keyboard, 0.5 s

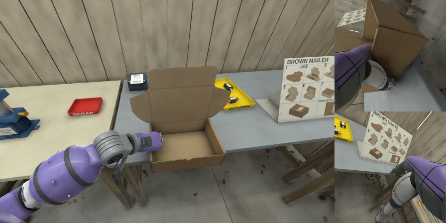R 556 283 125, 9 99 15, 48 -17 86, 96, tips 15 -12 123, 21 105 124, 4 107 126, -12 107 122. L -65 474 325, -10 80 60, -98 1 -18, 5, tips 15 -38 124, 21 -57 125, 4 -59 125, -12 -60 122. Base. Head 19 42. Camera 1275, 0 67 74, 100 0 0

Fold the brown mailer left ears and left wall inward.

L> a20 r16 w41 x5 thumb 2 -11 -6 index 0 7 -3 middle 0 3 -2 ring -1 1 0
